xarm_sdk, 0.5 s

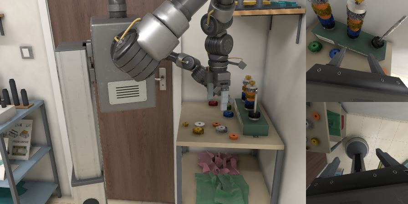R 376 -89 298, 0 0 -100, 0 -100 0, 110. L 626 305 145, 73 -13 -67, -18 -98 0, 68. Base. Camera -36 -998 670, 18 92 -35, 98 -20 -4
right.set_servo_cartesian([376.2, -88.7, 298.2, -180.0, 0.0, 0.0])
right.set_gripper_position(850)
left.set_servo_cartesian([626.1, 305.1, 145.2, -179.8, -48.0, -10.4])
left.set_gripper_position(528)
base.move(0.0, 0.0, 0.0)

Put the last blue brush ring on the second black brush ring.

right.set_servo_cartesian([376.7, -88.5, 298.4, -180.0, 0.0, 0.0])
left.set_servo_cartesian([667.6, 391.3, 98.5, -180.0, -48.0, 6.9])
